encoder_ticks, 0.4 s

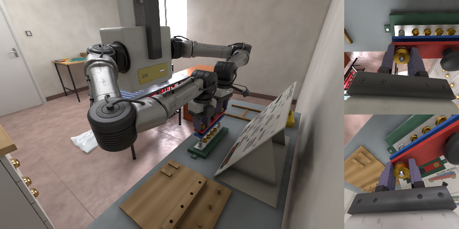R joints 73 33 -81 120 78 -97 108, 415 -94 136, 0 0 -100, 39 92 0, 30. L joints 84 33 -94 120 82 -86 -104, 414 89 135, 0 0 -100, -19 -98 0, 30. Torso joints 311. Base. Camera 676 -587 472, -56 68 -47, 78 62 -4
2876,2428,1131,3416,2931,946,3275,30,3005,2424,980,3413,2986,1066,870,30,311,0,0,2048

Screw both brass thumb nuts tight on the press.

2875,2428,1132,3414,2931,946,3285,46,3006,2424,980,3413,2986,1066,858,46,311,0,0,2048
